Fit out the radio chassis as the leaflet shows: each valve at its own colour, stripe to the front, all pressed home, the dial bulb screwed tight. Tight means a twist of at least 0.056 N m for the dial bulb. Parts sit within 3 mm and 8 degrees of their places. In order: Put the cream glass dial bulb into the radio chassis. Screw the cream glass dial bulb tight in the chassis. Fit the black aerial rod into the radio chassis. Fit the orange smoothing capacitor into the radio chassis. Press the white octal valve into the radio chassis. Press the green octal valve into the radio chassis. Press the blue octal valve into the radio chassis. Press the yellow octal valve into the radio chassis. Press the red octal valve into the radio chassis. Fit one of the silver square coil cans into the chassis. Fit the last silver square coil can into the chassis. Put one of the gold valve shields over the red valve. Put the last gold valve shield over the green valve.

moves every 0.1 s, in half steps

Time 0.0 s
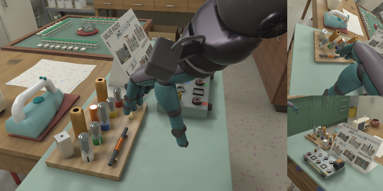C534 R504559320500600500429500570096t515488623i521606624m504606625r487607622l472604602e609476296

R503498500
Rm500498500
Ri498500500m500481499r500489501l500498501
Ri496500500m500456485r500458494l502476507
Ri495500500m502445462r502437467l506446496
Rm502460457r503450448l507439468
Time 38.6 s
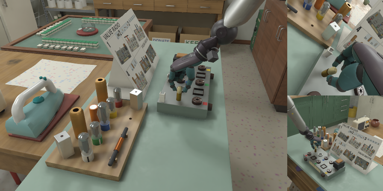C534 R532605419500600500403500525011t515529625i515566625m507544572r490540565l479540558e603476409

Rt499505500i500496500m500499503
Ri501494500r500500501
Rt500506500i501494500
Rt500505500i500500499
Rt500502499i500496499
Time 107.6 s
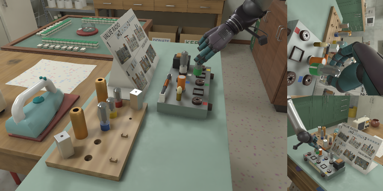C534 R554586440449578536442499419021t516529624i524565625m506565625r490543556l478542551e594469395

R544546561500488500500
R526536532500492500500
hold
hold
hold
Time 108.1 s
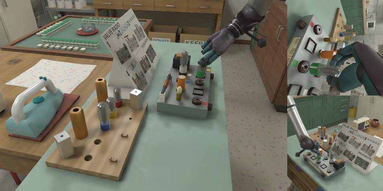C534 R558592446448579533446499416021t516529624i523565625m506565625r490543556l478542551e593477404

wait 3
R501500497
R500500496
hold
hold
R501498497
R501498497500498500500
hold
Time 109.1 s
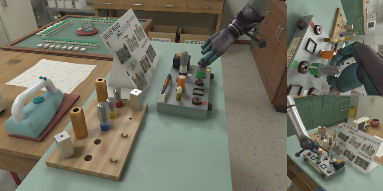C534 R558592446448579533446499416021t516529624i523565625m506565625r490543556l478542551e593477404

hold
R502504499498498496500
R503510501497498495500
R503514501497498495500t501528490m499484493
R502516499
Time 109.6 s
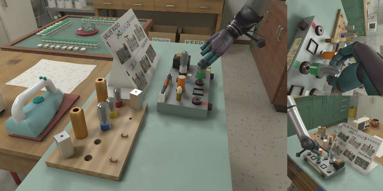C534 R558594446449580531447500415021t516529624i523565625m506564625r490543556l478542551e592478405

R502514499
R501512497
hold
hold
hold
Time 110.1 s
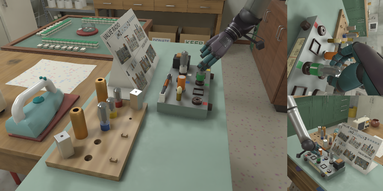C534 R558596446450581531447500415021t514529624i523565625m506565625r490543556l478542551e592480406

R502502499
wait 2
R502504499
R501508497
R501512497500502500500
R501516497
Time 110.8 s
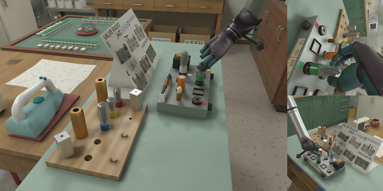C534 R558597446450580531447500415021t514529624i523565625m506565625r490543556l478542551e592480406

R504518498500504500500
R504520498
R504522500499504498500t505528489i499488496m500484492
R503524501501504497500
R503524501i499487496m500486494
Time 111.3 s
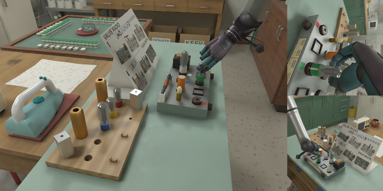C534 R558598446450580532445499416020t511528624i524563624m506564624r490543556l478542551e591481407

hold
hold
hold
R502506499
R503498501
R503494501
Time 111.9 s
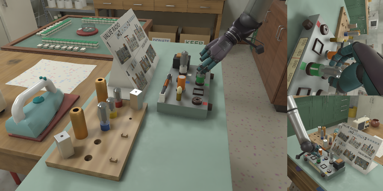C534 R558599446450580533445500417020t511528624i524563625m506564624r490543556l478542551e591482407

R503492501
R502492499
hold
hold
hold
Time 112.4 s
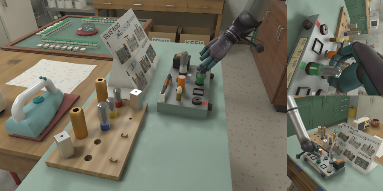C534 R558598446451581533445500417021t513528624i525564625m506565625r490543556l478542551e591481406

R502498499
Rt502522493i498490497m500489496
R502500499t500508498i499497499m500496499
Rt500499500i500501500m500501500
Rt500497500i500503500m500503500
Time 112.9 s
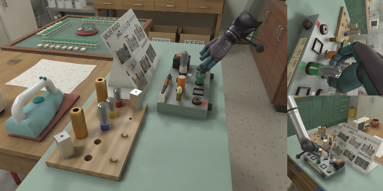C534 R558598446451581533445500417024t513527624i525565625m506566625r490543556l478542551e591481406

Rt500495500i500505500m500505500
Rt501491500i499509500m500509500r500500503l501498502
Rt501494500m500506500r500499504l501497503
Rt501497500i499504500r500498507l500499504
Rr499499504l500499503
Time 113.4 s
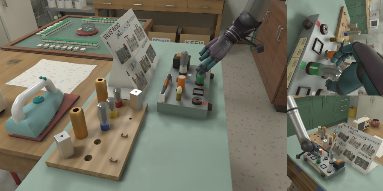C534 R558599446451581533444500417040t514519624i524574625m506574625r490541562l479540555e591481406

Rr499501503
Rr500500502l500500502
Rr500500502l500500502
hold
Rr500499501l501500502
Rr500499501
R501488497
R501470497r500500501l500500501
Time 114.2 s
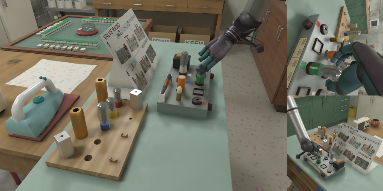C534 R558598446451581533444500417040t514519624i524574625m506574625r490540565l479539559e591481406

R494450492500504500500t501497500i500503500m500503500
R479436483501508502500
R454438466501512502500
R426454448501512502500
R401474433501512502500
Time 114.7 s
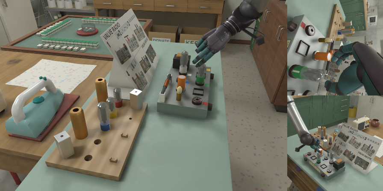C534 R552588442452580536440500420045t515516624i524577625m506577625r490540566l479539560e592472398

R388488424501510502500
R384496421501512502500
R384496421501512502500
R386498420501512502500
R384498421501512502500
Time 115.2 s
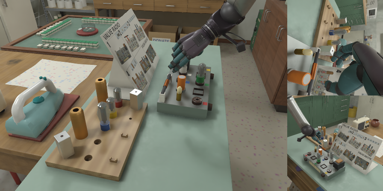C534 R529587427455580540434500425046t515516624i524577625m506577625r490540566l479539560e585469386

R383498419501512502500
R382498420501512502500
R383500419501512502500
R384500421501512502500
R384500421501512502500
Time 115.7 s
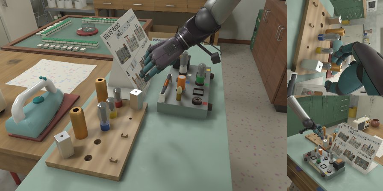C534 R507587413458579544428500430046t515516624i524577625m506577625r490540566l479539560e578470376

R384498421501512502500
R383498419501512502500
R384498421501512502500
R385500423501510502500
R391502427501510502500
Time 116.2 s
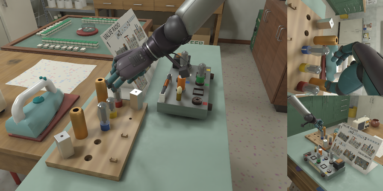C534 R481587397461579548422500437046t515516624i524577625m506577625r490540566l479539560e570475367

R411508440501510502500
R438516456501510502500
R467518476
hold
hold
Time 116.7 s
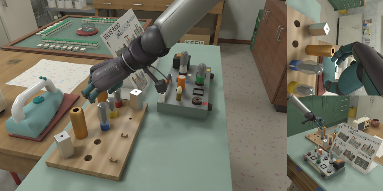C534 R468590388464578550419500442046t515516624i524577625m506577625r490540566l479539560e563481360

R500500500
hold
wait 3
R504500505
hold
hold
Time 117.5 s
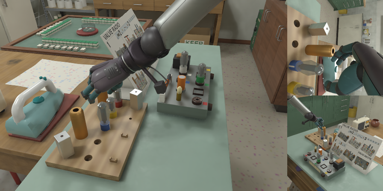C534 R468590388464578550419500442046t515516624i524577625m506577625r490540566l479539560e563482360

hold
hold
R502512499
R502526499
R502538499
R502542499
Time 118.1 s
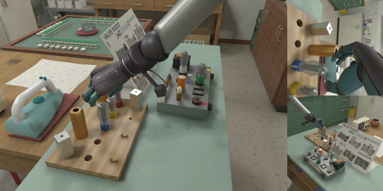C534 R468594388464578550419500442046t515516624i524577625m506577625r490540566l479539560e561484359

R502544499
R502544499t500501500
R503538501t500507500i500497500m500497500r500500499l500500499
R503530501t500501500i499500500m500500501r500499500l501500500
R503518501t500509499i499496500m500496499r500500499l500500499
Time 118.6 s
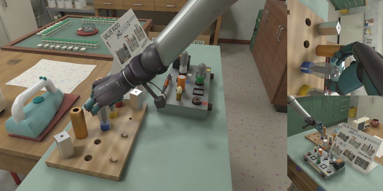C534 R468602388464578550419500442040t515520624i524576625m506576625r490540566l479539559e557490357

Rt500498500i500499500m500499500r500500501l500500501
hold
Rt500502500i501496500m500496500
Rt500504500m500495500
Ri500496500m500495500
